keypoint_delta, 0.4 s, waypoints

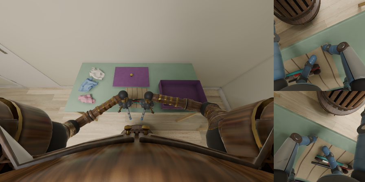R 99 966 312, 0 100 0, -94 0 35, 31, tips 0 -25 179, 144 0 160, 0 25 179, -146 0 157. L -114 964 318, 0 100 0, -94 0 -34, 31, tips 0 26 179, 146 0 157, 0 -25 178, -146 0 158. Base. Head 0 62. Camera 1786, 0 88 47, 100 0 0

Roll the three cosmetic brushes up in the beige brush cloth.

R499504500505501498496501501t500500500i503500497m500500500r500500500 L500506501496500498504500501t500500500i500500500m500500500r500500500 B500500500 E501500
